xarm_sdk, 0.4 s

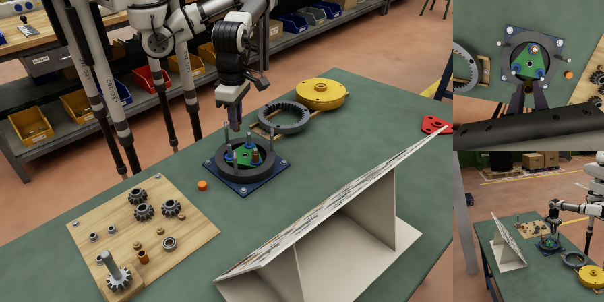R 605 -6 134, 0 0 -100, 43 -90 0, 18. Base. Camera 1132 -438 591, -62 46 -63, 64 76 -8
arm.set_servo_cartesian([605.0, -6.4, 133.5, 179.9, -0.1, 25.4])
arm.set_gripper_position(141)
base.move(0.0, 0.0, 0.0)

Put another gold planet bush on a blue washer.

arm.set_servo_cartesian([612.6, 30.6, 120.3, 180.1, -0.3, 25.4])
arm.set_gripper_position(63)
base.move(-0.1, 0.1, 0.0)
